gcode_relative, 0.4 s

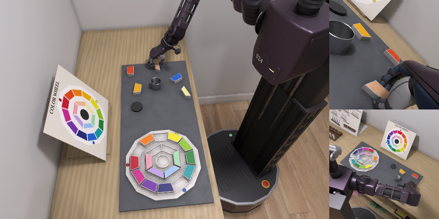R 333 -438 27, 0 0 -100, 96 -27 0, 17, tips 13 25 104, 19 55 105, 5 55 105, -8 34 53, -18 33 47. Base. Camera 661 407 893, -23 -54 -81, -91 41 -2

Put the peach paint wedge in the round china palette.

G91 G1 X13.0 Y30.2 Z51.7 A0.0 B0.0 C8.1 S2.5
M100 (ring) 0.1 -0.1 -1.9
M100 (little) 0.1 0.0 -1.3
